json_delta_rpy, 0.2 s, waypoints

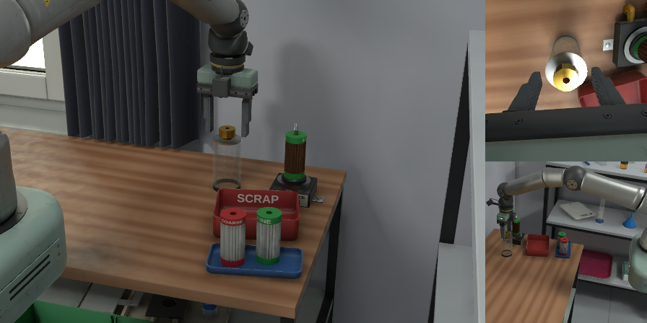R 741 -97 832, 0 0 -100, -3 -100 0, 64. Base. Camera -535 -497 1336, 88 25 -40, 28 -96 2

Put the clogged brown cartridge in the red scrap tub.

{"arm": {"position": {"x": 0.6, "y": -4.2, "z": 33.0}, "rotation": {"roll": 0.0, "pitch": 0.0, "yaw": -2.5}, "grip": 0.51}, "base": {"forward": -0.1, "left": 0.0, "turn_left": 0.0}}
